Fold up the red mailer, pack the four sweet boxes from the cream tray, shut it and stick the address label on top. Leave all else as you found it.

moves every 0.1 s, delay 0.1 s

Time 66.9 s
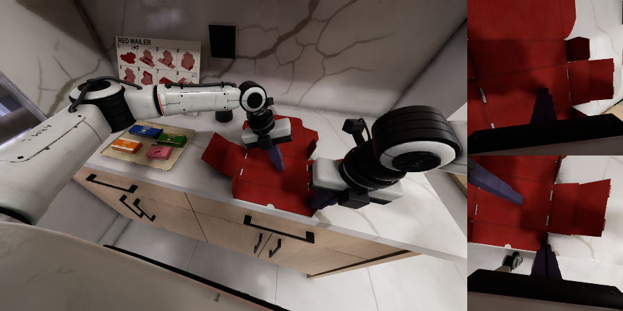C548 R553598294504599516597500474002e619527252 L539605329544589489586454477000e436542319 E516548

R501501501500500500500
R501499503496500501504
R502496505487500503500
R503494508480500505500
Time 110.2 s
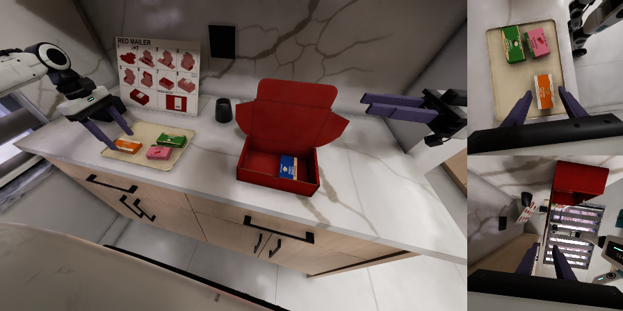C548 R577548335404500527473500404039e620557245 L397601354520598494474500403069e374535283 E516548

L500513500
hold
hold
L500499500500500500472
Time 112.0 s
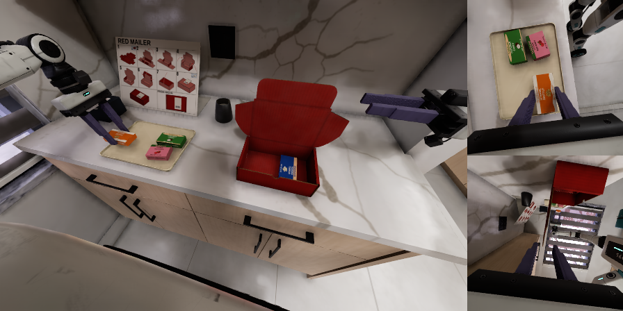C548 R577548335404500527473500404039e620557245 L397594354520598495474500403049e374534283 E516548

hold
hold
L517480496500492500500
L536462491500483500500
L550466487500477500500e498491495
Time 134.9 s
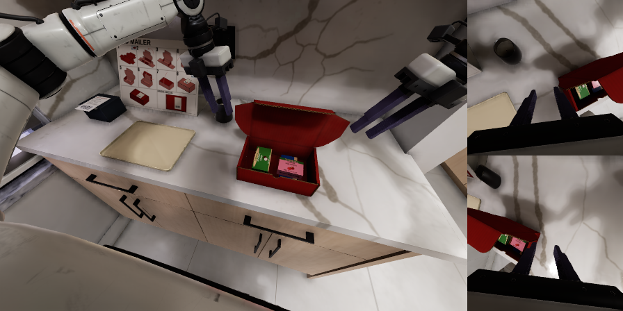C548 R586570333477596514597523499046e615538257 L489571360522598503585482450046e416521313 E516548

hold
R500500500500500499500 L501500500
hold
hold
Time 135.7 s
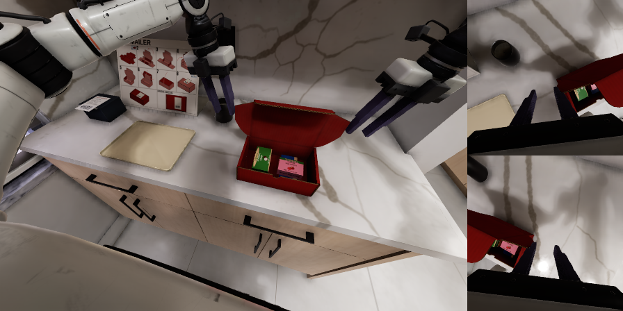C548 R584571335482597514598518499045e613536259 L492571360522598503585483450046e419521314 E516548

R494501495 L502500493
R493501491 L501501489
R492502489 L501501486
R491502488 L501502486
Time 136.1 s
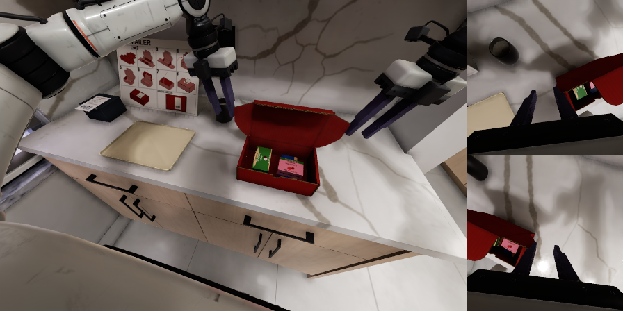C548 R583571331483598514599517499044e615538257 L492571357521598503585483450045e416521314 E516548

R489502489500497501500 L503502486500503499500
R487502490501493501500 L505502485501506500500
R485502493502490500500 L507501486502510500500
R484501496502487499500 L510501489502513500500e501498500
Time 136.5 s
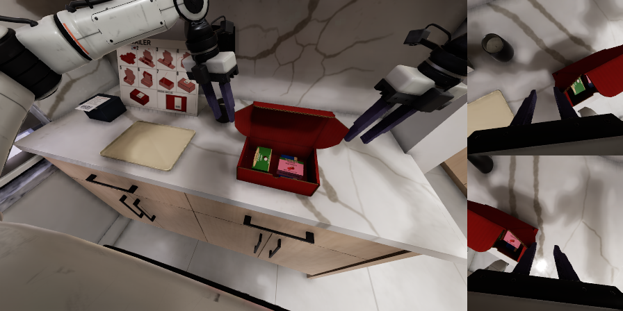C548 R579571327483597514598516508045e616539255 L493571351521598504580485442046e414521313 E516548

R483501499503483498500 L512501491503517500500e504498501
R483501502504478498500 L514501493504522500500e507500502
R485498506505472498500 L516498496506528499500e509502503
R486495509507467498500 L517495500508533499500e510501503
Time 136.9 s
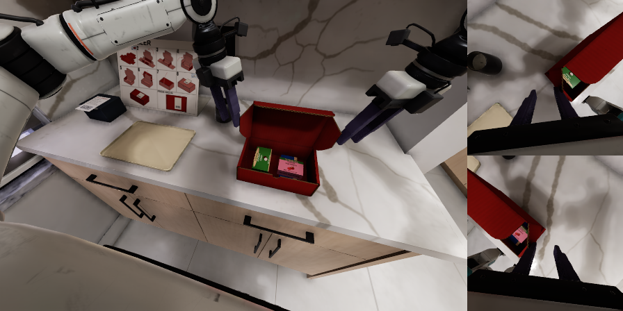C548 R573571328482597514591511540045e614539258 L499571348522597503557489419046e417521314 E516548

R485492511508463497500 L518492502509537499500e514500504
R485490513509460497500 L519490504509539498500e516500504
R486489515510459496500 L519489506510541498500e518499504
R487490515510462496500 L518490507510539498500e516499503
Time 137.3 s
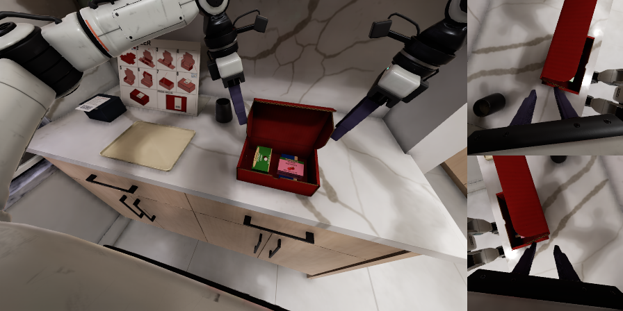C548 R567567333479597514553499585046e610537263 L506568350525597502501502400046e425521315 E516548

R492493510506476498500 L512493504507524498500
hold
hold
hold
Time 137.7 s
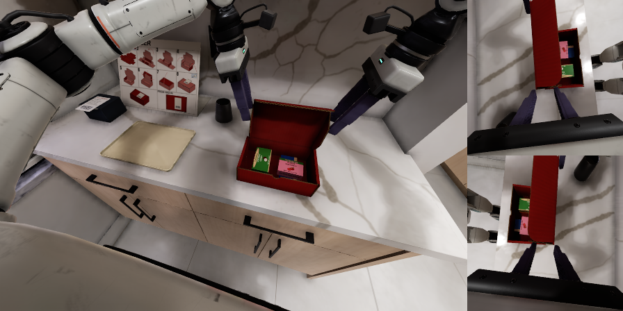C548 R565566336478596514534494594046e607535265 L509566351527596502480508402046e427521316 E516548

R495502501505484498500 L503502500504516500500
R491503499508470495500 L505503497509531500500
R490503488507478496500 L501503486508522500500
R491503477505493498500 L494502476506506499500
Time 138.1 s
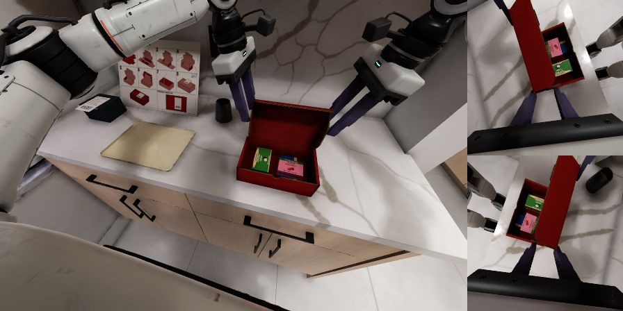C548 R563567335478596515507486599046e607536265 L510567350527596502454515412046e427522316 E516548

R492504472506501498500 L492504471506499498500
R492507473508502498500 L492507473507498498500e473501493
R493511475508502499500 L493511475508498498500e476502493
R494515477507503499500 L493515477508498498500e478504493
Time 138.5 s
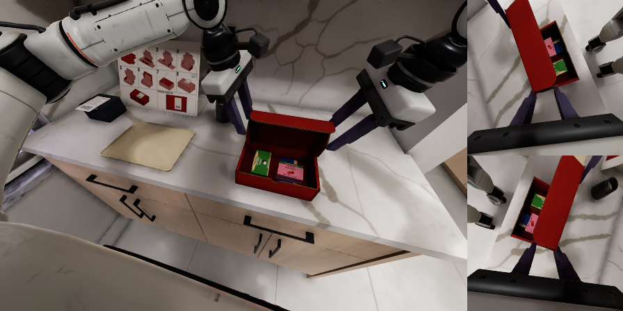C548 R559569324481595527506474596046e615540257 L507569338530594513455526415047e417523314 E516548

R494519478507503498500e514508479 L493519478507498498500
R494522479507502498500 L494522479507498498500
R495524482506501498500 L495524482506498498500
R496523486505501499500 L496523486505498498500
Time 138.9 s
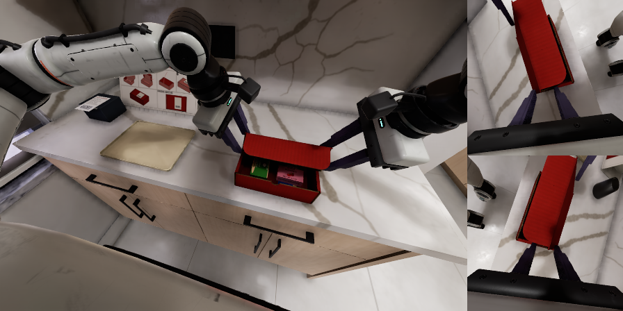C548 R557578313486591540509461592046e622546246 L504578328533590527460540418047e407527311 E516548

R498515492503501499500 L498516492
L499506497500500500500
R499501500 L500501500
hold
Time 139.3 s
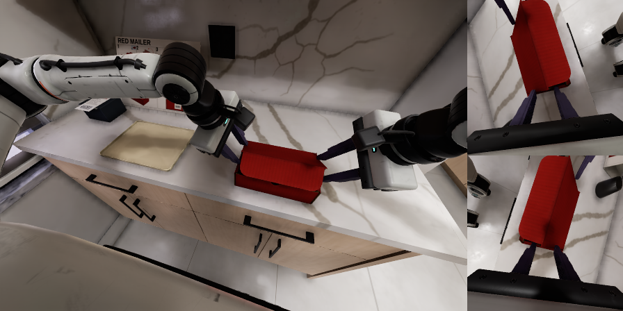C548 R556582311488589543509458590046e623548243 L503582326534589530461542418047e406528310 E516548

hold
R501493491486505502518
R503485481473510504537
R502480478469511504500e488470524
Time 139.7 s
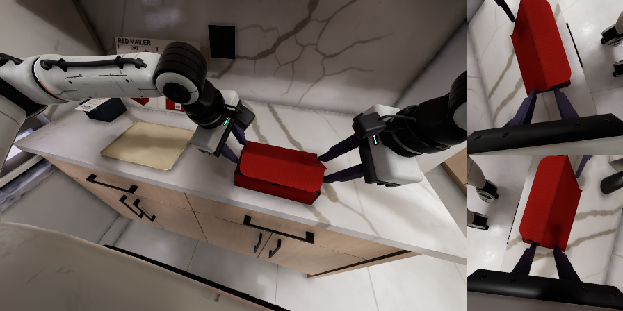C548 R557579307487596525517477596046e621545249 L503582326534589530461542418047e406528311 E516548

R501478479471510504500e490461518 Le500499500
R497474488482507502500e492461511
R490474499e492467508
R475482507e485474515
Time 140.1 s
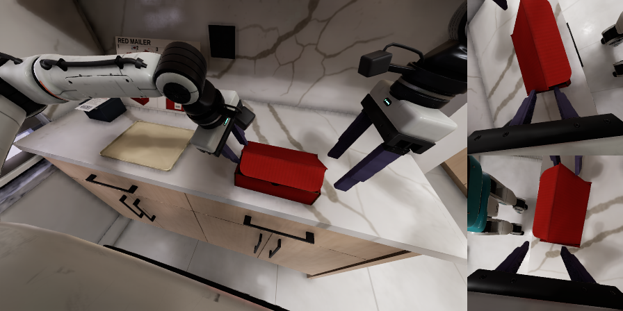C548 R555569302485599499528505596083e616528255 L503582326534589530461542418047e406528311 E516548

R462493511e478484523
R457506513e475495526
R460517512501500500497e477503523
R473527508504500500500e487508513
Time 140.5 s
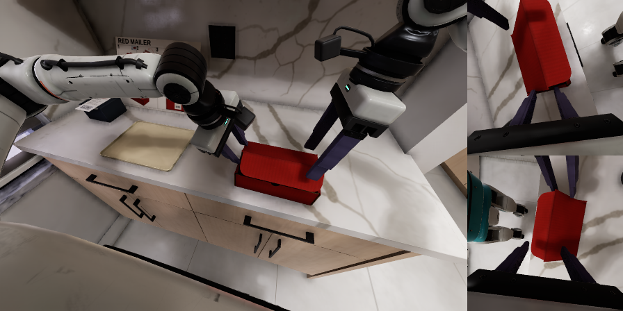C548 R540569306486599499527505596083e609525263 L503583326534589530461542418047e406528311 E516548

R488531505507501499500 L499500500
R497521503508501499497 L491499502
R500509502508501498500 L485500505499499502509
R499503501505501499500 L491505508491494509500
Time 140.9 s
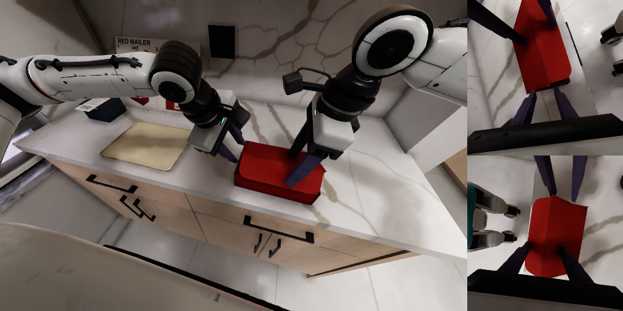C548 R534579309489599511529493596077e606528266 L500582327532590529461541418046e403529309 E516548

L502511510482489516518
L508514509478487520500
R501502501501500500494 L508514507480488520500
R501502502505501498500 L504513504488493512500
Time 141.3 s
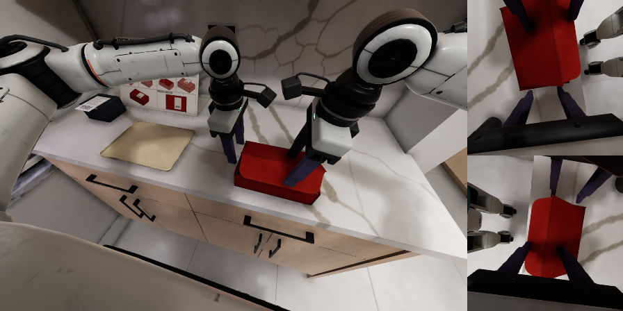C548 R534579309489599513529491595072e606528265 L501587330507599507468509406064e419527315 E516548

R501502503509502497491 L501512502
R501504505515502495500 L499507501
R501506506518502494495
R502506507519503495500
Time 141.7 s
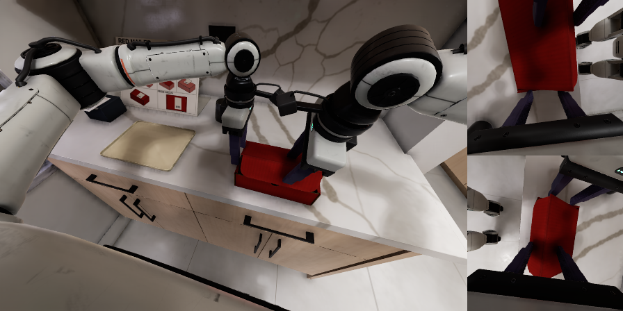C548 R535581311497594534530469590058e608527264 L502590331500600500472500404064e428528318 E516548

R502505507518503495493
R501503505512502497495
R500502502503500499496
R500503500497499501497
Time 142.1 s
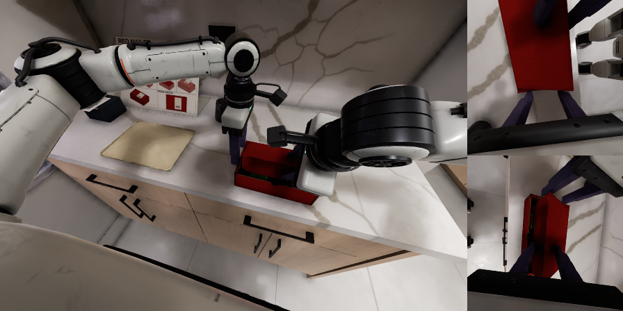C548 R535582312502587550531452582053e608527265 L502590331500600500472500404064e428528318 E516548

R500505499493499502493
R500508497489499503500
R499509496487498504512
R499510494489498504500
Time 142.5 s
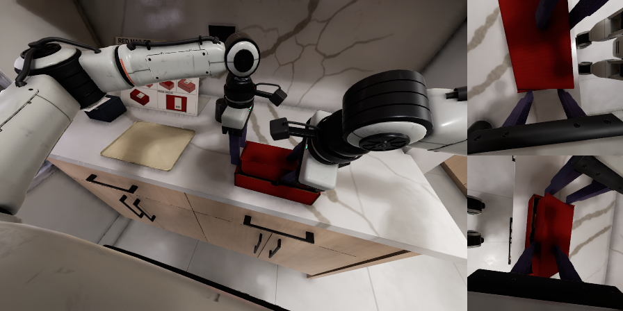C548 R535584311497592538531465588048e608529264 L502590331501600500472500404064e428528318 E516548

R498511492489499503518
R498510491484498504500
R499509493480497506500
R499510495478497507500
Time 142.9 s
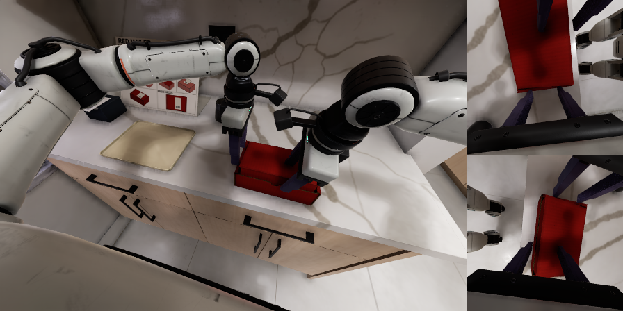C548 R534587308492597521530482594066e608531264 L502590331500600500472500404064e428528317 E516548

R500510497479497506500
R500506499487498504500
R499503499495499502500
Re500499500
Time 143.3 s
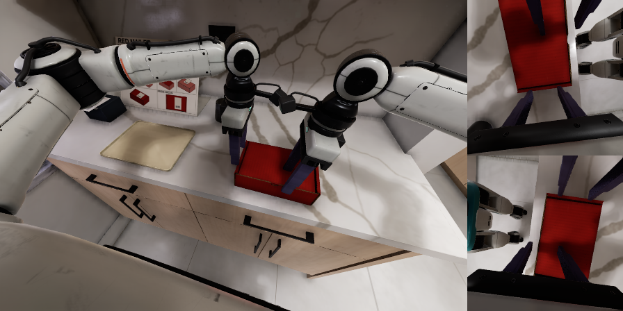C548 R534590308484599498527507596066e606535267 L502590331500600500472500404064e428528317 E516548

hold
hold
R509479497499502500497 L493481503502500500500e493487497
R521458494498507499500 L484458507506499499490
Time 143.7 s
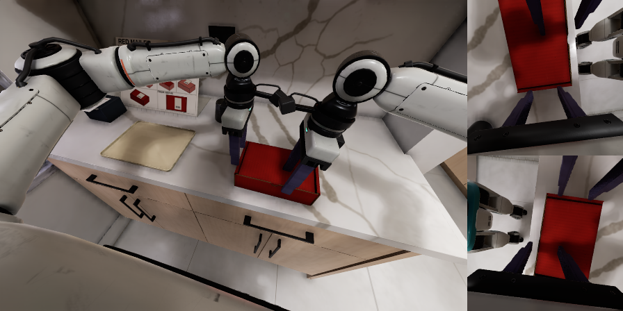C548 R536587307485599497529507596066e607533265 L501587331500600501472501404064e427525316 E516548

R535459490498517498490 L476448511516499497500
R547475487498527496481 L468453515524499496481
R553486487498532495500e527489466 L465460519529499495500
R554489488498532495492e524489465 L464464520530498495475
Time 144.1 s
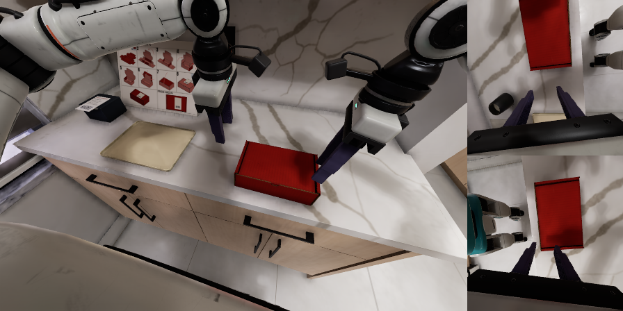C548 R555574302489599500561506579047e617526254 L488567338506594533475534409045e410517310 E516548

R553490488498532495500 L464465519530498495500
R553491487497533495491 L467467518528498496500
R553492487497533495500 L480480511518499498500
R550492489498530495500
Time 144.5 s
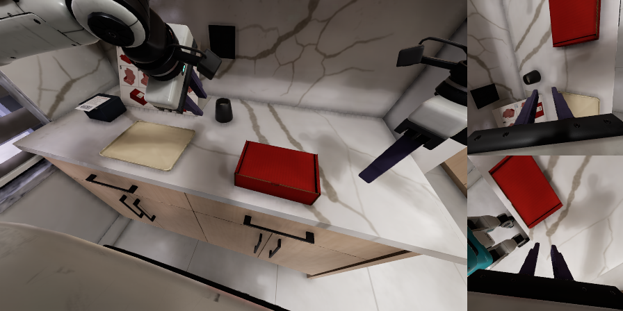C548 R578569297496600501592503539030e625524239 L475553345511574567480567429036e394517301 E516548

R532495493499518496500 L500500501
R511498498499506498500
hold
hold
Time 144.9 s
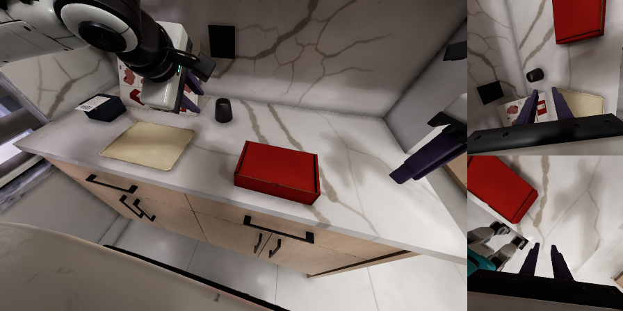C548 R587568295500600500597500523030e627524235 L475553345510574567480567429036e394517301 E516548

B500500499
B500500489
B500500472
R501501499 L502500500 B500500456
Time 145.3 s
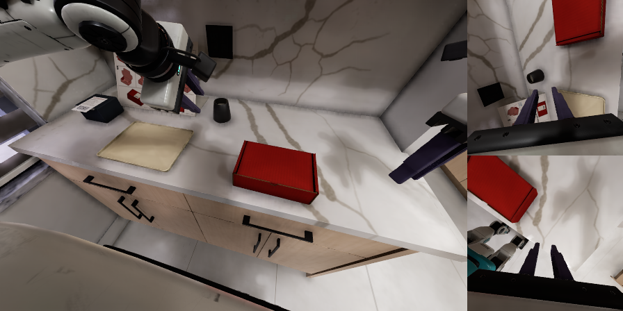C548 R586568295500600500597500524030e627524236 L475553345510574567480567429036e394517301 E516548

B500500449
B500500454
B500500468
hold
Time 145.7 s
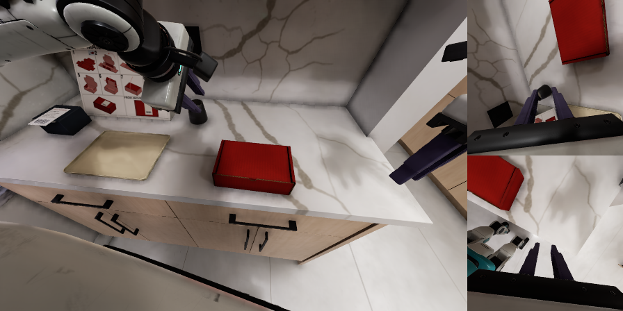C548 R587568295500600500597500524030e626524237 L475553345510574567479567429036e393517300 E516548

R498500501 L498500500
hold
hold
hold
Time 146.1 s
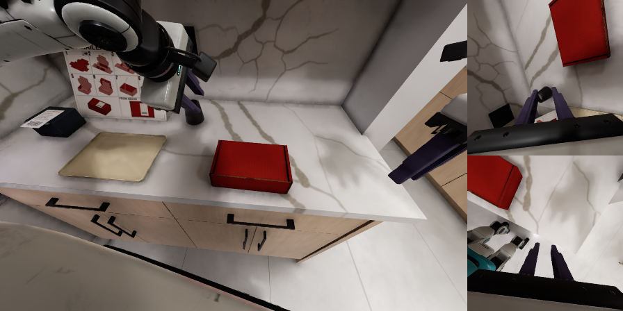C548 R586568295500600500597500524030e627524236 L475553345510574567480567429036e394517301 E516548

E503499
E519491
E548477
E582461
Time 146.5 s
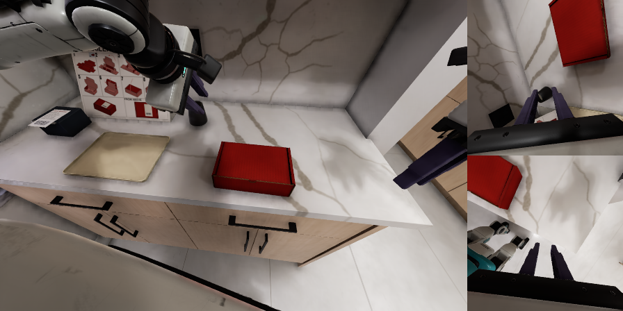C546 R591569288500600500599500516030e627525226 L484554346515574566474567431036e400518308 E520546

E611447
E629439
E632437
E621442
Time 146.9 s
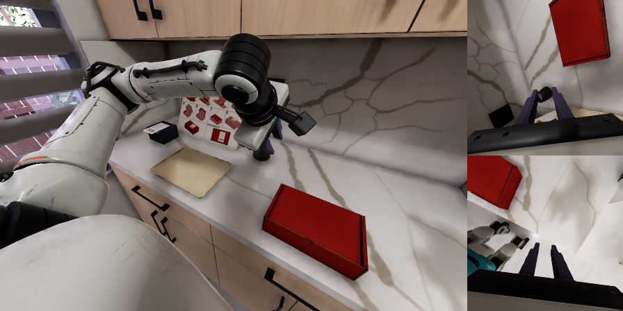C532 R608574232500600500594500465030e608530160 L544559336546574550443567452036e452523345 E550532

E596454
E561471
hold
hold
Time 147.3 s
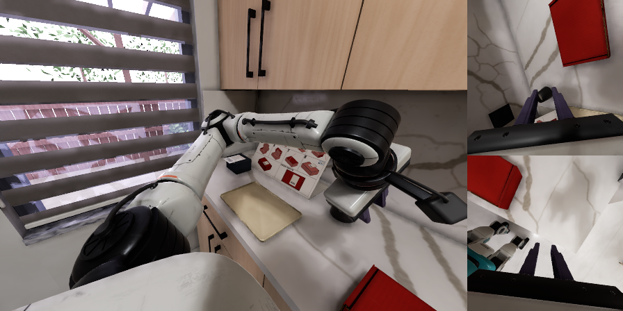C522 R604578195500600500577500436030e580534127 L577563314560574532431567474036e494527353 E569522

hold
hold
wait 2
L483503523501499498500
L466505545502498496500
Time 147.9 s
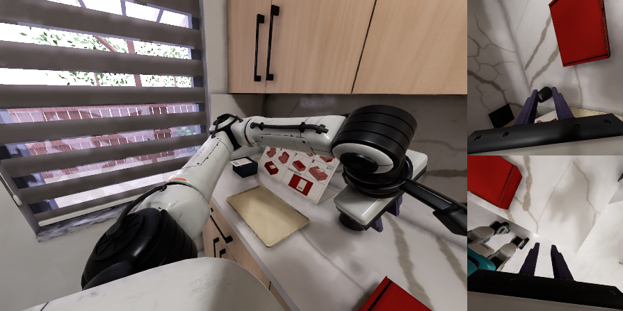C522 R603578194500600500576500435030e579534126 L578564314560573531431568475036e490529355 E570522

L459507554502498496500
L460507554502498496500
L461506552502498496500
L461506552502498496500
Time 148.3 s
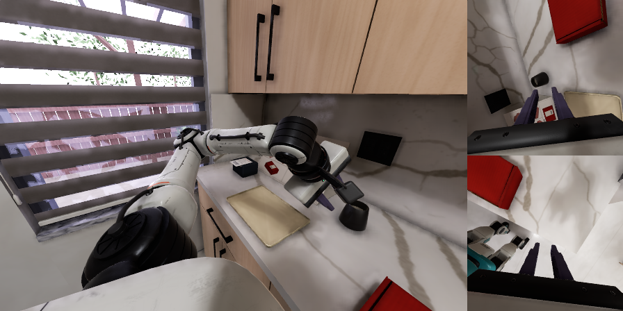C522 R603578194500600500576500435030e579534126 L560566338564568535436573475036e454543356 E570522

L460507553502498496500e427531471
L460507554502498496500e435530464
L461506553502498496500e447526462
L461506553502498496500e456522462
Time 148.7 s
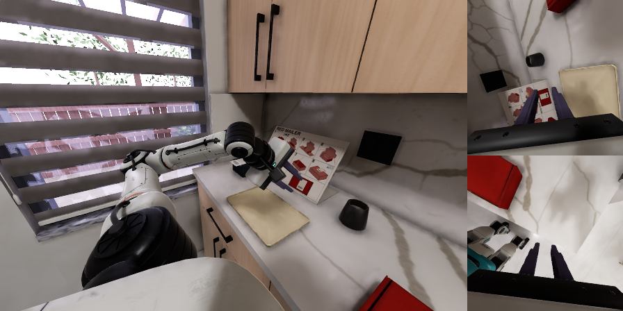C522 R603578194500600500576500435030e579534126 L543569361567563539442577476036e425556341 E570522

L460507553502497497500e467520466
L460506553502497496500e476516470
L460507553502498496500e482514475
L460506553503498496500e489513481
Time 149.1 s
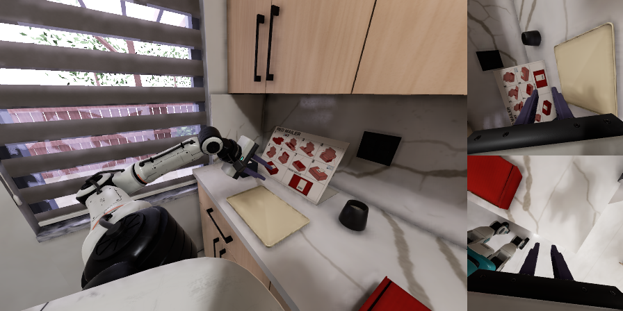C522 R603578194500600500576500435030e579534126 L525572385570558542447581475036e414563328 E570522

L461506553503498496500e495512488
L461507553502497496500e499510494
L460506553502497496500e503509500
L460506553503498496500e506508504
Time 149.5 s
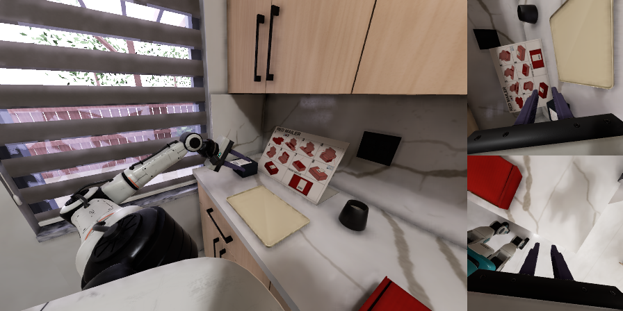C522 R603578194500600500576500435030e579534126 L508575408572552546454585476036e413568325 E570522

L461506553503498496500e510507510
L461507553502497497500e514505515
L463508552502497497500
L468511550503498497500
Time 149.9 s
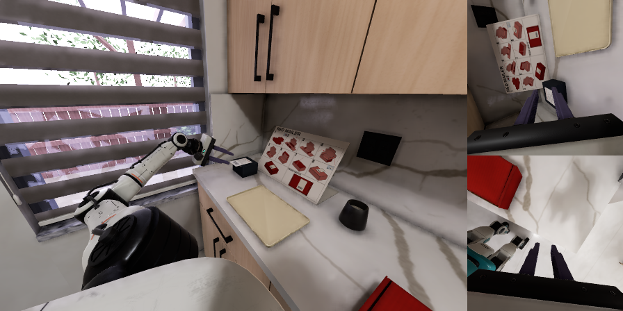C522 R603578194500600500576500435030e579534126 L492577428574547549459588478036e417570329 E570522

L483521543502498498500
L500531533501498499500
L513535523
L518533515
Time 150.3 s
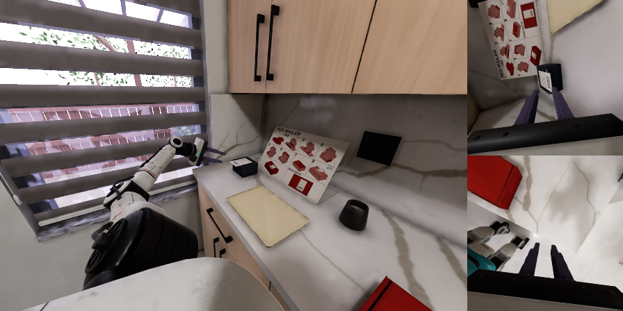C522 R603578194500600500576500435030e579534126 L484587447575542551463591479036e427570338 E570522

L513520507
hold
hold
L501499500
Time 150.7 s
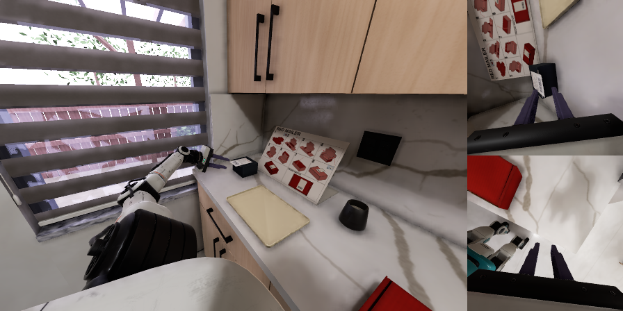C522 R603578194500600500576500435030e579534126 L489596451574542552463591479036e431572341 E570522

L503501502
L514504508500499500500
L525507513
L526506514
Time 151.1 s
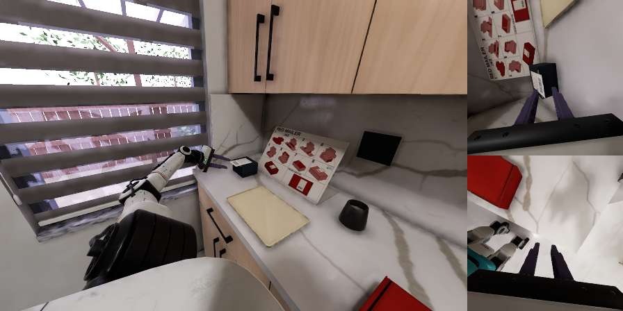C522 R603578194500600500576500435030e579534126 L492597452574542552463591479036e433571342 E570522

L519502511500499500478
L509497506
L502496502500500500464
L500497500
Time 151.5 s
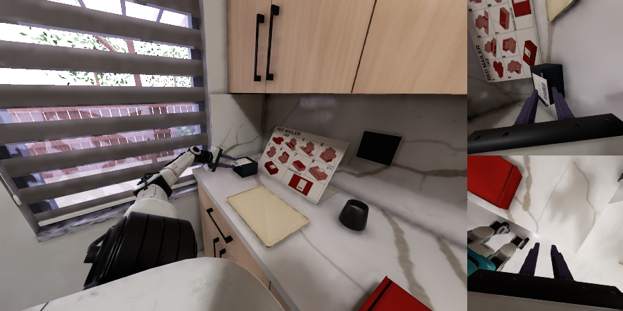C522 R603578194500600500576500435030e579534126 L500597457574542553464591479036e439569347 E570522

hold
hold
hold
hold
